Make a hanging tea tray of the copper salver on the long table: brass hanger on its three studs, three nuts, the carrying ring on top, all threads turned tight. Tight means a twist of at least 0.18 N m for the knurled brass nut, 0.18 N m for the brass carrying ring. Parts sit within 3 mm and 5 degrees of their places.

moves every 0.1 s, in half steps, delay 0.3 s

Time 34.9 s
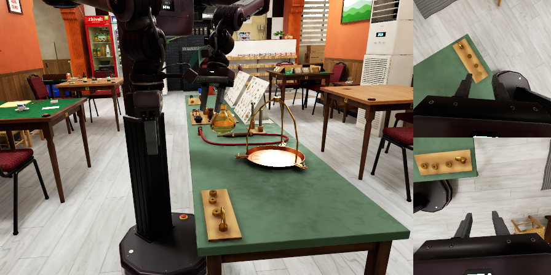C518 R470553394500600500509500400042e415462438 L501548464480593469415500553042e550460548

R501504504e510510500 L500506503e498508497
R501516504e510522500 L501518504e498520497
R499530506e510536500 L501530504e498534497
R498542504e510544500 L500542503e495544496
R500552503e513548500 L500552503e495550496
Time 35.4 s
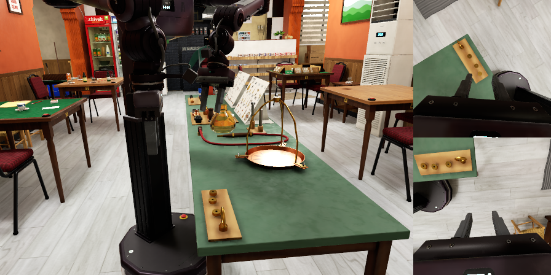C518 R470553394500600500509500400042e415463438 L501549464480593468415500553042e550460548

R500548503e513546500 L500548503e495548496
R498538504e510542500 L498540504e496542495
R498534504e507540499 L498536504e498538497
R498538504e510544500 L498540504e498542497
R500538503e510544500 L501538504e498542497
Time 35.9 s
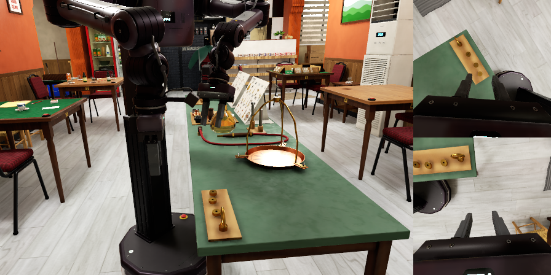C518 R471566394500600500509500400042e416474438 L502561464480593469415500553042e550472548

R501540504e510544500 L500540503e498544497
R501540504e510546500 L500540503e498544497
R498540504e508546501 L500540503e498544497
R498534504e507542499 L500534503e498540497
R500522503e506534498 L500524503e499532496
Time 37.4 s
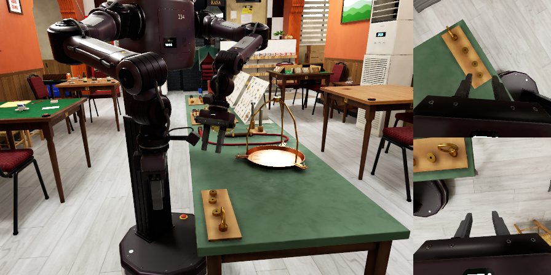C518 R470585394500600500509500400042e415495438 L502583464480593469415500553042e550493548

L504590502
L502574503e469536489
L501552504
L502524503
hold
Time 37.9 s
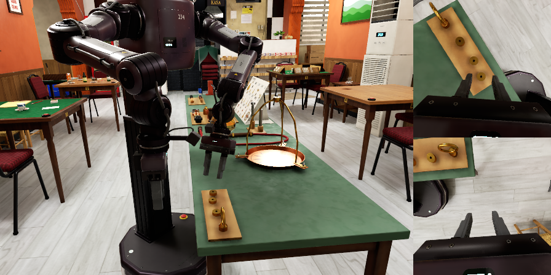C518 R470585394500600500509500400042e415495438 L503606464480593469415500553042e543506547

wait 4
L501498502
hold
hold
hold
L498510504
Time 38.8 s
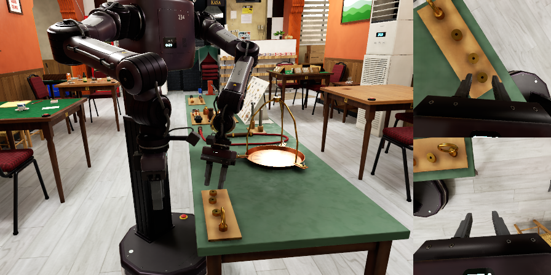C518 R470585394500600500509500400042e415495438 L503614464480593468415500553042e540509546

L497522502
L497526502500502500500
L498524504498502501460
L497512502498500501460
L500502503500500500460
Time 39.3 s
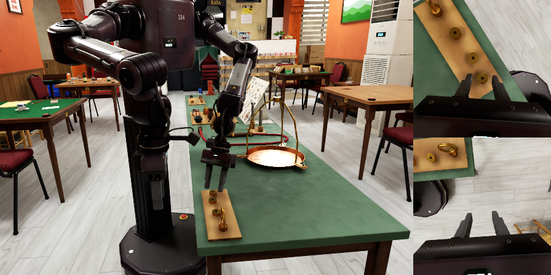C518 R470585394500600500509500400042e415495438 L503618464480593469416500554042e538512546

hold
L500498503500500500463
hold
hold
hold
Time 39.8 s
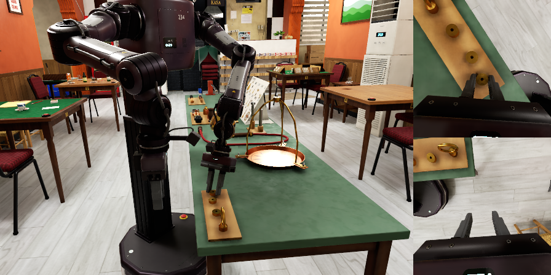C518 R470585394500600500509500400042e415495438 L503620464479593469416500554025e537513546

R505496514500488497500 L501476504
R511494524501472494500 L500454513
R518490536503458490500 L498452547500496500500e549474530
R526492550504448489500 L498464585500490500500e563480555
R533504568506442488500 L501480608500480500500e562494573
R539518583506440488500 L500492617500474500500e553506581
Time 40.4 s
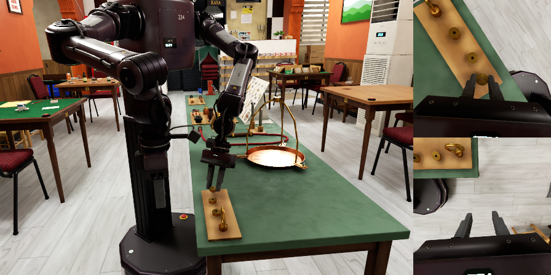C518 R472585396502600501519500402042e414495438 L502615465479593468416500554025e540510547

R542532589507446489500 L498500618500474500500e543510585
R543542591507452492500 L498504618500476500500e534508583
R544548592508454494500 L500504617500478500500e529502584
R543550591508454494500 L505504618500478500500e526498586
R539548583511450494500 L508504618500478500500e523496591
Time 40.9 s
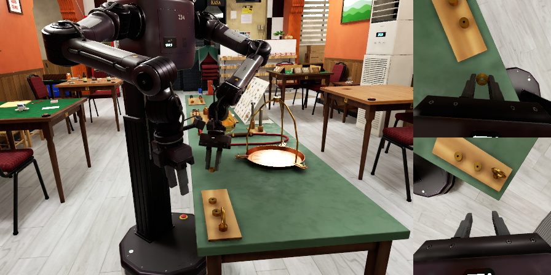C518 R482589415510599509566501425042e412497439 L502610493486593465407500537025e556509568

R536544573512444496500 L512502617500478500500e516492596
R535540561513440497500 L515502617498480501500e505494618
R533536555513438497500 L520502616498482501500e489498643
R530534552513438497500 L524500616500482500500e474492652
R526532546513442497500 L528500615500482500500e460478645
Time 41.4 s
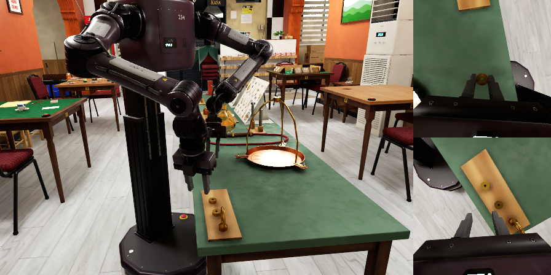C518 R493603438507597523594502466042e424504441 L504610526494593463401500516025e563508593

R521524534510456497500 L534498613499482498500e457460627
R513516523506470498500 L540498611499482498500e458446609
R504508512503484500500 L553498604500480500500
R500502503500494500500 L565498594500478500500
L581498579500474500500
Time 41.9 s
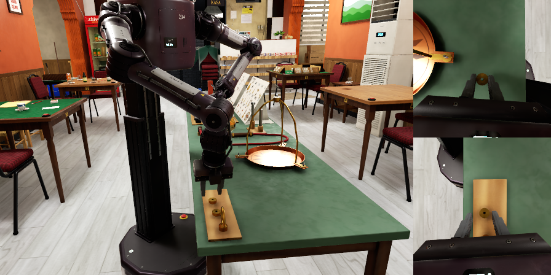C518 R502613452492593536597500522042e449509448 L513610561501593462400500496025e553499639

L596498562500470500500
L607498541502468499500
L614498523502466499500
L617498508500466500500
L617498498500468500500
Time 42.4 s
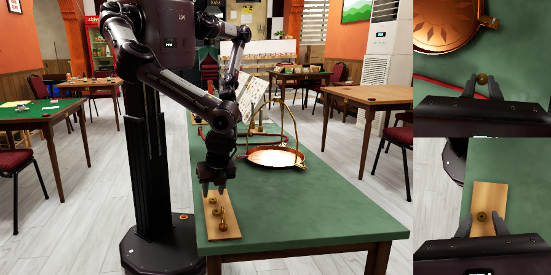C518 R502613453490593536596500527042e451509449 L533610582509593463403499475025e546486651

L617498490502468499500
L614498487502470499500
L611496487500472500500
L604496487499472498500
L583496489499478498500
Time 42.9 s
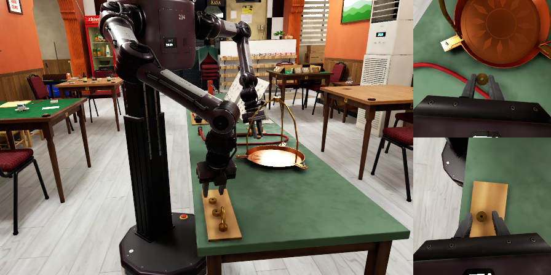C518 R502613453490593536596500527042e450509449 L569610583521593469418500443025e548485650

L558496493502484499500e522508473
L529496498e515504481
hold
hold
hold
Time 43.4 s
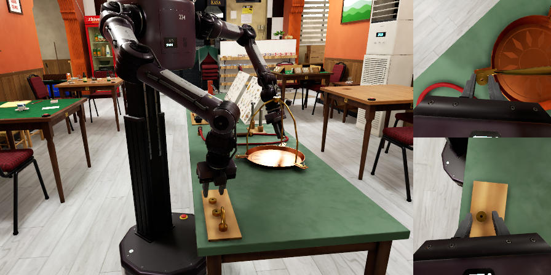C518 R503613453490593536596500527042e450509449 L592610581527593474431500428025e552488644

hold
hold
R497500500 L496500498
R496500498
hold
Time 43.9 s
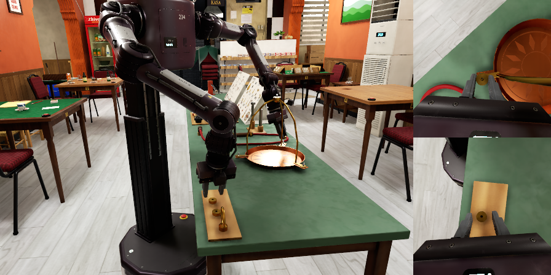C518 R502613453490593536596500527042e450509449 L593610581527593474431500427025e552488644

hold
L497498500
L496500498500498500500
L498502497
L498506497
L496508498
L497508500
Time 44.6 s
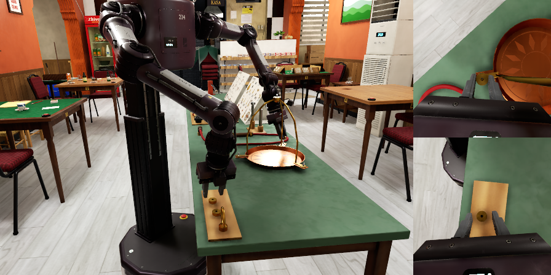C518 R502614452490593536596500527042e450509449 L592610580527593475432500427025e553488644

L498508501
L497508500
L497508500
L497508500
L497506500
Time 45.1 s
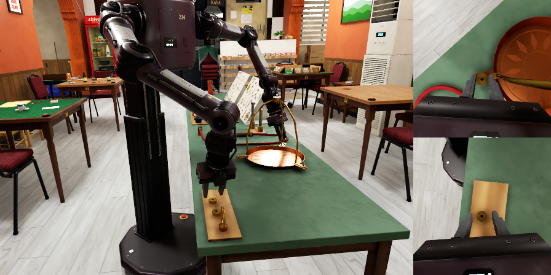C518 R502614452490593536596500527042e450509449 L592613580527593475432500427025e554490642

L497504500
L497498500
hold
hold
hold
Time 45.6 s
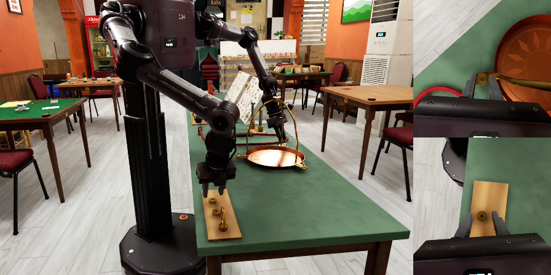C518 R502613452490593536596500527042e450509449 L592615580528593475432500427025e554490641

hold
hold
R497510500 L497498500498548501500
R496522498 L496498498498596501500
R494526499 L496498498499610498500
R496522501500500500460 L494498499500612497500
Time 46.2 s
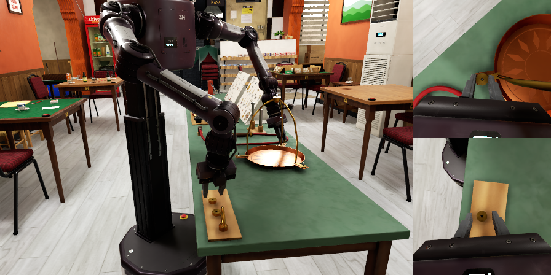C518 R502614452490593536596500527042e451510450 L592615580526593473428500431025e554490642

R494514499500500500460 L494498499500612497500e535506445
R496504498502500499460 L496498501500612497500
R497498500502500499462 L497498500500612497500
L498498501500612497500
L500498500499612496500e531524400
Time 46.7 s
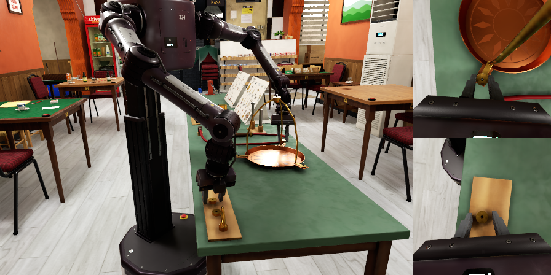C518 R502619452490593536596500527038e454512452 L592615580492592462402499520025e558491635

L500498500499612496500e520532401
L498498501499612498500e508530400
L498498501499606498500e503526412
L497498500499564498500
L497498500499520498500
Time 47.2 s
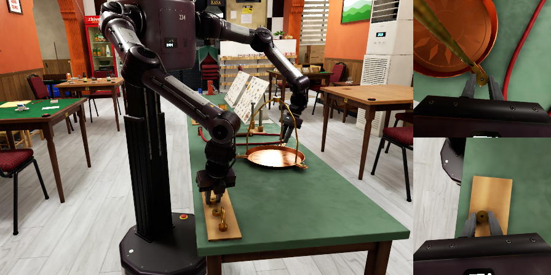C518 R502620452490593536596500527025e454512452 L592615580463592490472500596025e567495610

hold
hold
hold
hold
R497474502 L497498500500498500510
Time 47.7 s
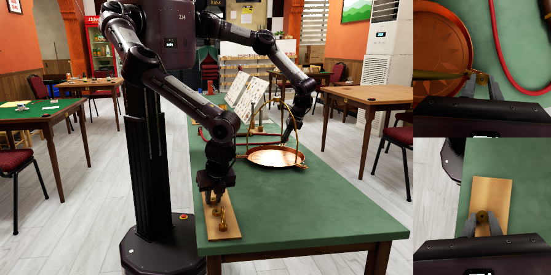C518 R502619452490593536596500527025e454512452 L592615580463593508522500598025e567497600

R499452508500502500500 L497498500500488500507
R513458540499508498500e481480479 L496498498499448498500
R527478580500514500500e492494493 L496500498499408498500
R535494604500516500500 L496500501498390501500
R537502613500516500500 L498498504498388501500
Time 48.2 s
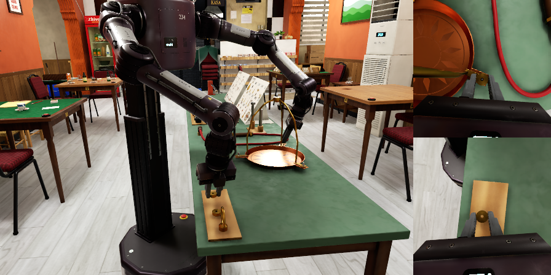C518 R503613453491593536597500525025e450510449 L592615580463593505513500599025e567498600

R538500615500516500500 L500498503500388500500
R534494613502516499500 L500498500500386500500
R533486611502514499500 L500496497500386500500
R531482612500514500500 L500496497500388500500
R533482614500514500500 L500496500500388500500
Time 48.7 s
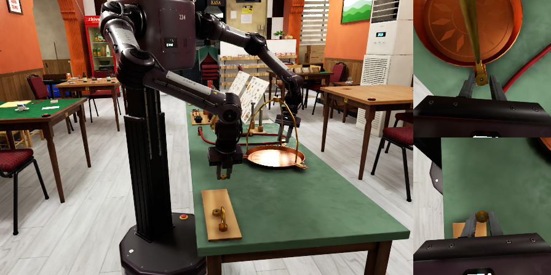C518 R513612483496593537599500511025e450513451 L592615580477593470421500561032e560499627

R533486614502514499500 L500498500500388500500
R534488613502516499500 L500498500500388500500e491490515
R535492610500516500500 L498498501497396500468
R535502607500518500500 L499496498497440500500
R534508603500520500500
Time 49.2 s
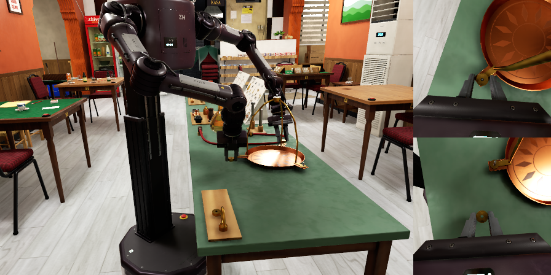C518 R523608515501593537600500496025e457520459 L592615580515593466409500458032e551494644

R528510582499518498500
R519508556499514498500
R506504528 L497500502502502499500
R499498508502502499500
hold
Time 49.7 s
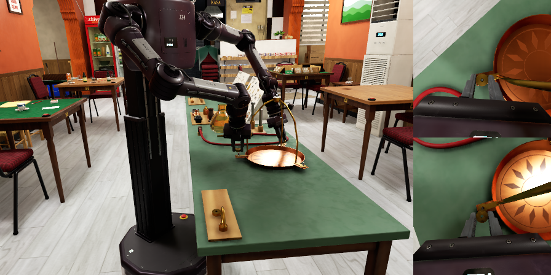C518 R533610542507593536598500480025e467526475 L593615580527593473431499428025e551494644

hold
R497500500
R499502498
R499504498
R499506498
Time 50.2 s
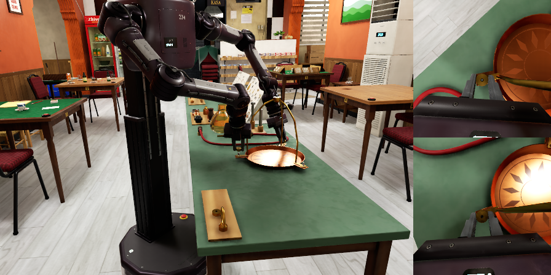C518 R533610544509593536597500477025e468527478 L593615580527592473430499428025e551494644

R497508500
R497508500
R497508500
R497510500
R497496500 L497498500500500500500
